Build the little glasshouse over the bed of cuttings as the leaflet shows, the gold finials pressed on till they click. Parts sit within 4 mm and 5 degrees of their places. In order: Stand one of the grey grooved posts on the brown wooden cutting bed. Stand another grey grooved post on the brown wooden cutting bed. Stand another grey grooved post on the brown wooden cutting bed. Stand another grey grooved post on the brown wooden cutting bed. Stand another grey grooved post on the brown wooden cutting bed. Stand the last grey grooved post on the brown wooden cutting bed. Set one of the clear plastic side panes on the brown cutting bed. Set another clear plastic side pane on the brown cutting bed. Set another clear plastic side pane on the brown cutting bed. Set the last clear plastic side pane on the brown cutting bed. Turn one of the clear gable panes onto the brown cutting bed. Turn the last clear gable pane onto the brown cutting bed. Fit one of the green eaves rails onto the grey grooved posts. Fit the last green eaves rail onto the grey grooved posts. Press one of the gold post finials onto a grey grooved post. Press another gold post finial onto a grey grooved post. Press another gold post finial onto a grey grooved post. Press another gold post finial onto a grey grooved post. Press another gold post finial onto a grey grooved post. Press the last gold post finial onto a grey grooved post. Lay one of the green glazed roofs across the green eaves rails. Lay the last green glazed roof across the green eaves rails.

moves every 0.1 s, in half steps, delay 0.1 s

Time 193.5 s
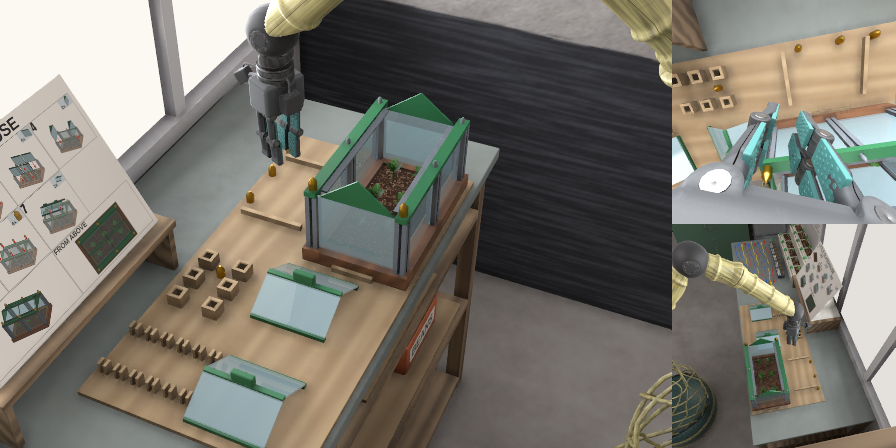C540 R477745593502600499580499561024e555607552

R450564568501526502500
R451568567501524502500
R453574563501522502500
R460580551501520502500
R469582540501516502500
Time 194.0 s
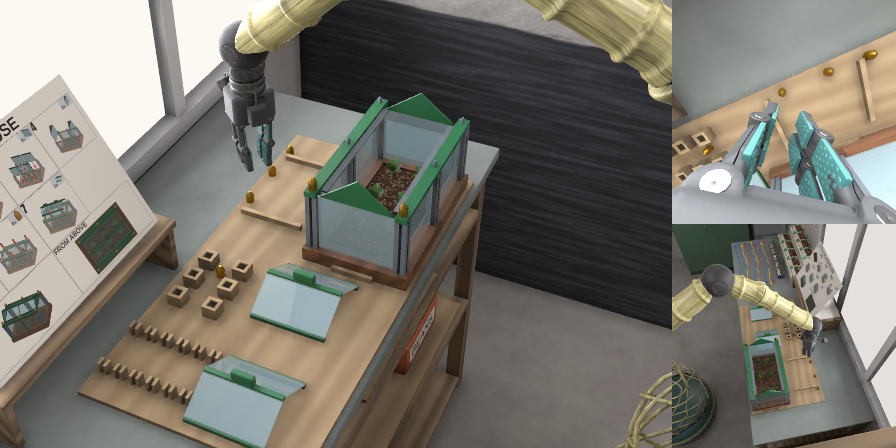C540 R463763611503600499591498541024e541630562

R484568523
R496548508
R499522498
hold
hold
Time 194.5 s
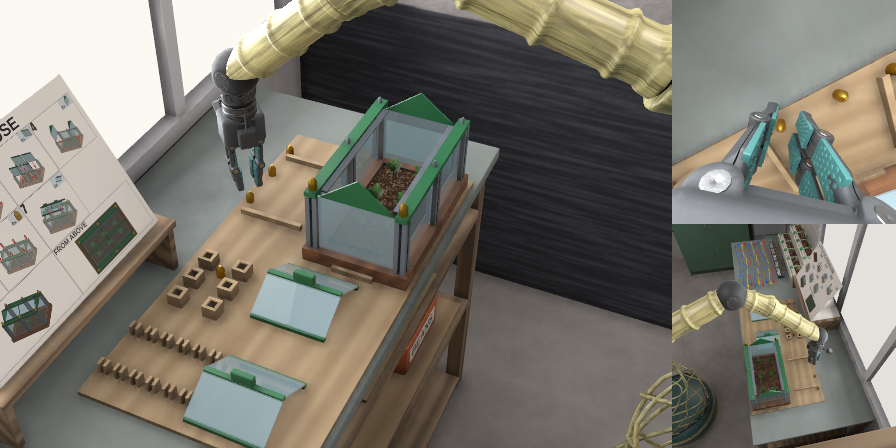C540 R459779617503600500594498534024e535645566

hold
R501510502500502500500
R501522502498502501500
R501532502
R500532500
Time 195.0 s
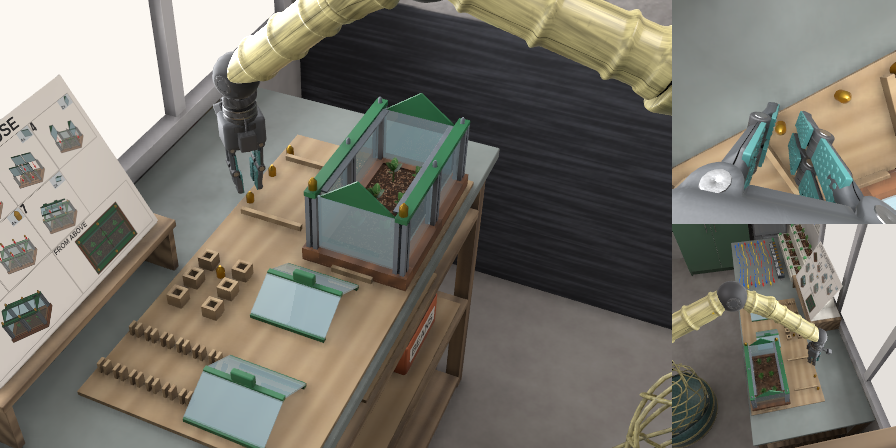C540 R459781617502600499594498533024e535646567

R501526497
R501516497
R502506499
hold
hold
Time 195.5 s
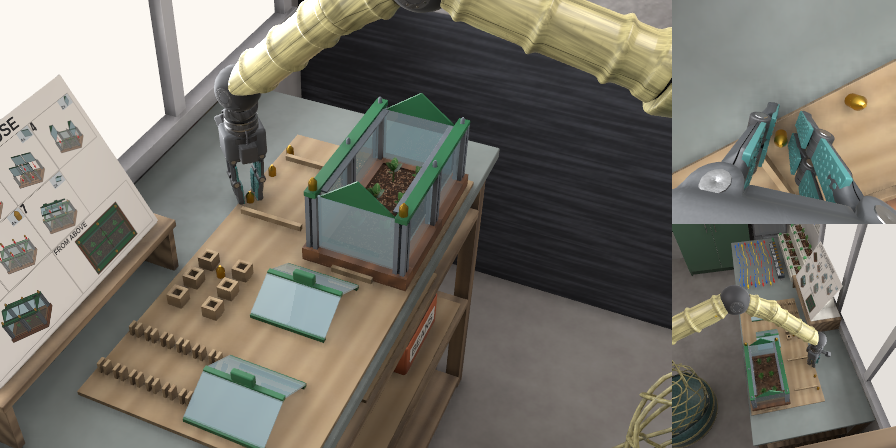C540 R459787617502600499594499533024e534651568

R500498500500500500476
hold
hold
R502500499
hold
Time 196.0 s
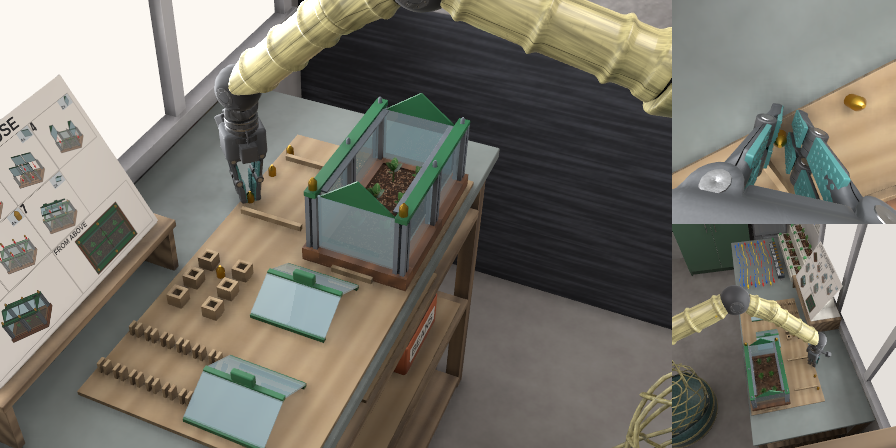C540 R459787617502600499594499533015e534651568

hold
R502486499
R502468499
R511444498
R523428494
R539418493
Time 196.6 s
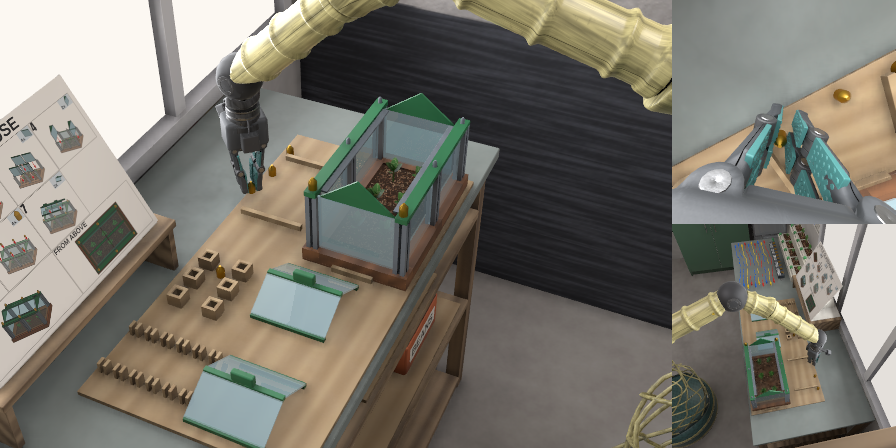C540 R460779617501600499594499533015e536645567

R553416493502500499500
R564418490
R570424489
R574428488
R577430489
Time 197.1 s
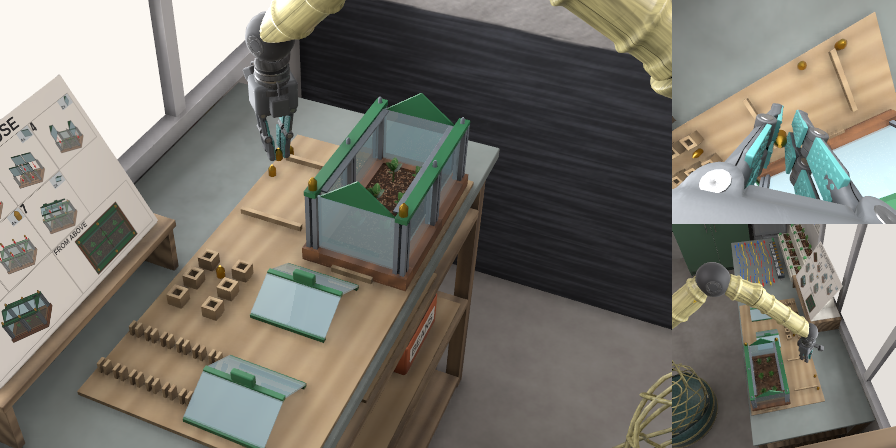C540 R476758615500600500594500533015e547621564

R577432489
R578432490
R580438489
R579448488
R568470490
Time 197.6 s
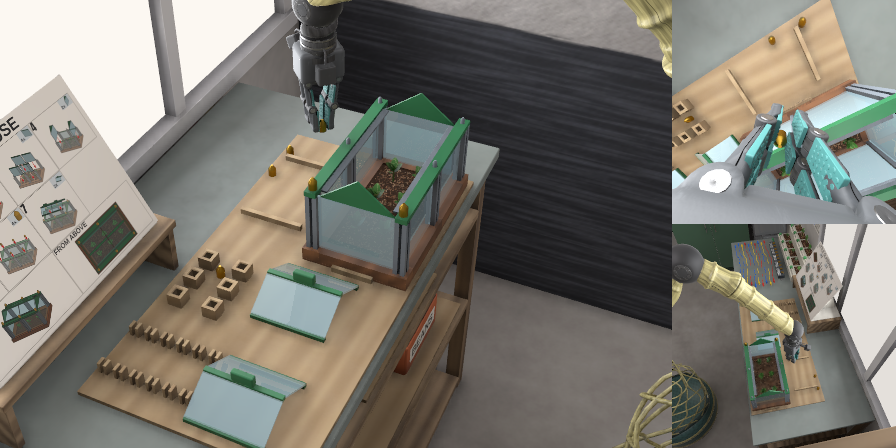C540 R497741612500600499594500534015e563600560

R552496491
R529520497
R512530499
R504520499
R502506499
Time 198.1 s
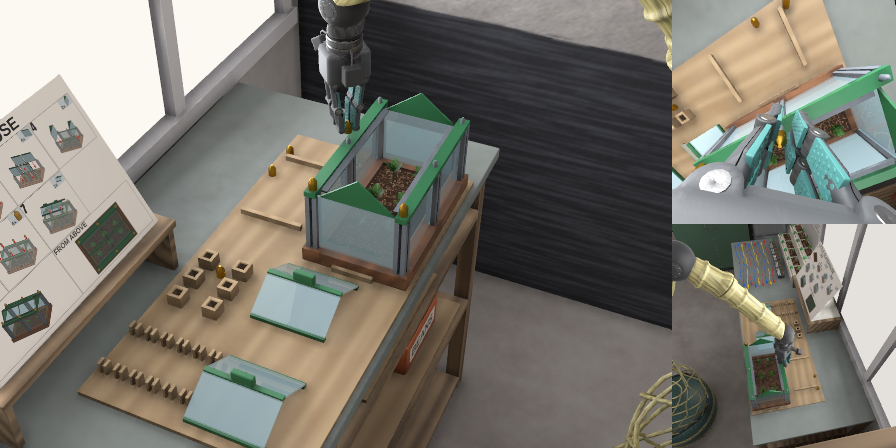C540 R507743610502600499594499534015e568594560

hold
R501498497
hold
hold
R500500500
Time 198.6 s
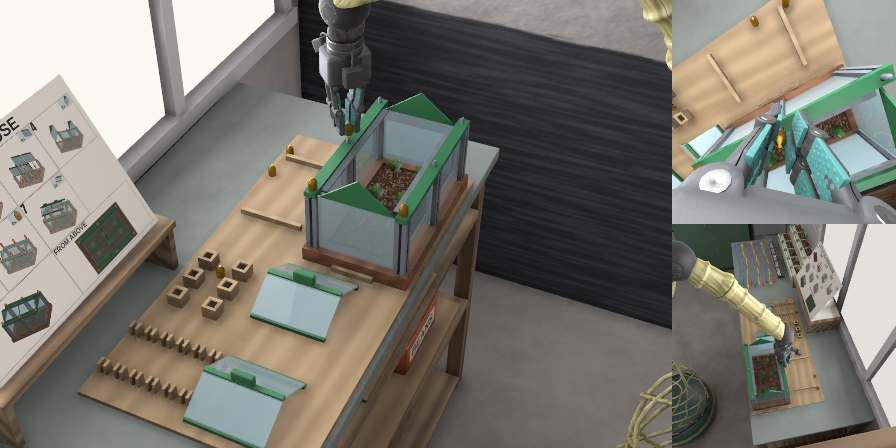C540 R507743610502600499594499534015e568595560

R499506498
R499510498500498500500
R499510498
R501510497
R502510499
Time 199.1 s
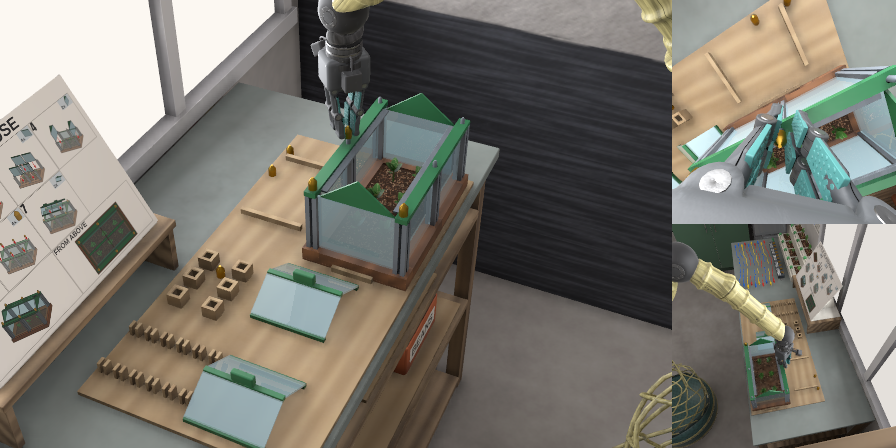C540 R506745610502600499594499534015e567596561

R502510499
R500510500
R500510500
R500508500
R502508499
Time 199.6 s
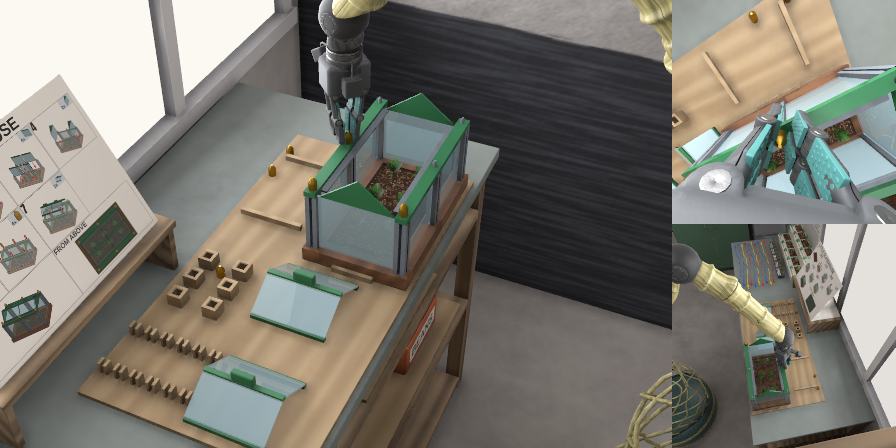C540 R507748610502600499594499534015e566597562

R502512499
R500514500
R500518500
R500520500
R500500500500500500500
